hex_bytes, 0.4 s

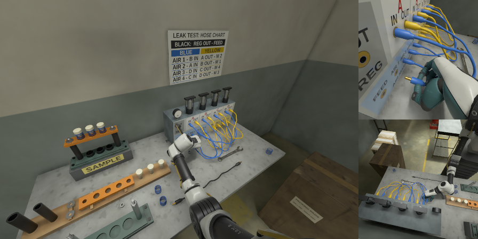R 74 613 619, -20 87 46, 88 -5 47, 2, tips 18 35 106, 18 58 108, 7 45 63, -11 43 56, -22 42 51. Base. Head -22 33. Camera 1500, 0 56 83, 100 -1 0

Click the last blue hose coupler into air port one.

8838578E5800800800FFF800800800800800800800800800800800800800800800800800800800800
